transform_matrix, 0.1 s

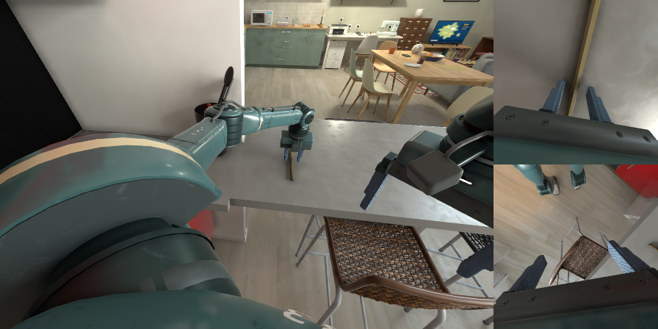R 348 54 1174, 0 0 -100, 0 100 0, 110. L 602 460 922, 12 12 -99, 71 -71 0, 40. Camera 80 68 1412, 46 61 -64, 80 -60 0
right matrix: -1.000 0.000 0.000 0.348 0.000 1.000 0.000 0.054 0.000 0.000 -1.000 1.174; gripper: 0.110
left matrix: 0.698 0.706 0.120 0.602 0.695 -0.708 0.123 0.460 0.171 -0.002 -0.985 0.922; gripper: 0.040

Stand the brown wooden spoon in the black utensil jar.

left matrix: 0.698 0.706 0.121 0.601 0.695 -0.708 0.125 0.461 0.174 -0.003 -0.985 0.917
